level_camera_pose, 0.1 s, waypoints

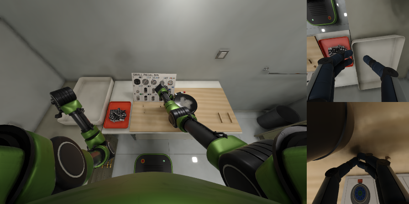R 149 869 494, 9 99 -14, -99 10 8, 0, tips 0 -6 144, 12 7 146, -12 4 145. L -499 608 299, -6 100 5, -98 -7 20, 25, tips 0 21 146, 12 -20 147, -12 -20 147. Base. Head 0 58. Camera 1762, 0 85 53, 100 0 0
R537717374509599486401510508000t500500500i500500500m500500500 L375652325494600505402493520025t500500500i500500500m500500500 B500500500 E500500

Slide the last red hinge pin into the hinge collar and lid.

Rt500505498i500493498m500497499 L375652325494600505402493521025 B500501500 E498500
